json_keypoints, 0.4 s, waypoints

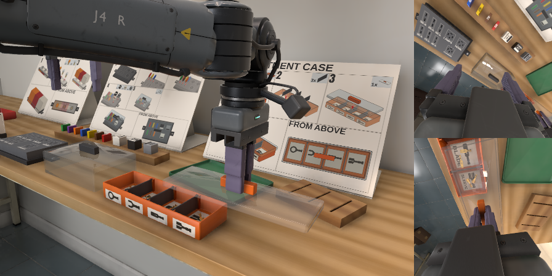R 287 -378 85, 0 0 -100, 99 -16 0, 13. L 419 100 193, 0 0 -100, 34 -94 0, 94. Base. Camera -142 -516 281, 88 40 -27, 42 -91 2
{"right": {"points": [287.1, -377.8, 205.1, 270.3, -375.5, 85.2, 302.9, -380.9, 85.1]}, "left": {"points": [419.3, 100.4, 313.4, 438.5, 46.8, 193.4, 400.0, 154.1, 193.4]}, "base": [0.0, 0.0, 0.000]}

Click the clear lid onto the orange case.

{"right": {"points": [289.5, -289.0, 205.1, 279.4, -287.5, 85.1, 299.2, -290.0, 85.1]}, "left": {"points": [419.1, 101.1, 313.7, 438.5, 47.4, 193.8, 400.1, 154.8, 193.7]}, "base": [-0.4, -0.3, 0.000]}
